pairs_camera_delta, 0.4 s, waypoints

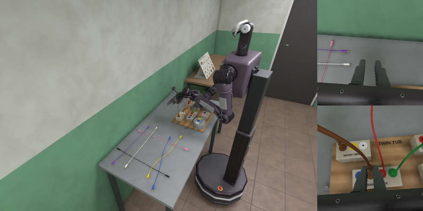R 320 28 1676, -49 50 72, 52 -49 70, 11. L 94 -24 1545, -60 38 71, 52 -49 70, 19. Base. Camera 1095, -4 -83 -56

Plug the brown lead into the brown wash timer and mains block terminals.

R: position x=+2 y=+37 z=+24 rotation rx=-0.1 ry=-0.1 rz=-0.1 grip=-5 | L: rotation rx=+0.1 ry=+0.0 rz=+0.0 | base forward=+0 left=+0 turn_left=+0.0
